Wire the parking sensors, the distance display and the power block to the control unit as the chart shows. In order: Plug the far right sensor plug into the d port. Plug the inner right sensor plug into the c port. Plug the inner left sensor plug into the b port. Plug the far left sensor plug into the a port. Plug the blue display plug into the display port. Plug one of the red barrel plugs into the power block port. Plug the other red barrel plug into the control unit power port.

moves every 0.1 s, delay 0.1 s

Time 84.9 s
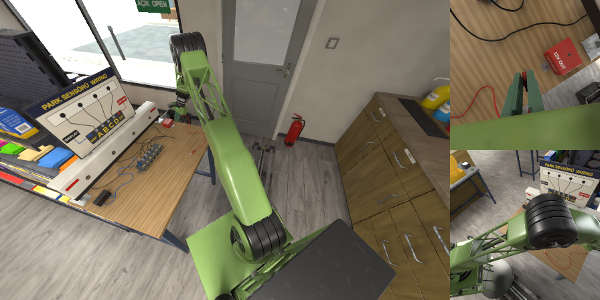C550 R404682475466592481420482557010e461545412

R491489506516498491500
R489490507516498491500
R488490507516498491500
R487492507516498490500
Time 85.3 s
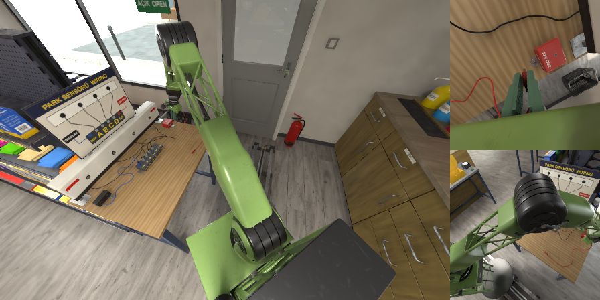C550 R398677479481598505415480548010e454537403

R486492508516498490500
R485493509515497490500
R484494510514497489500
R483497510514497489500
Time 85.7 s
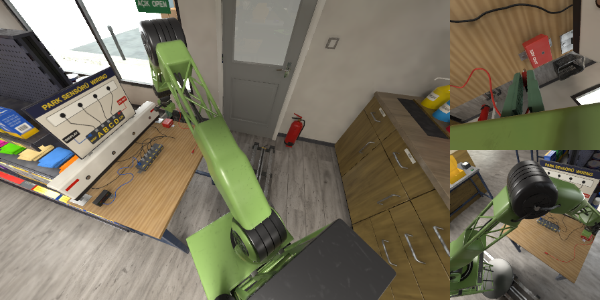C550 R392674482493597524410484541010e445536396

R481499511514496488500
R481504512513496488500
R480510512512497487500
R484515510511497488500
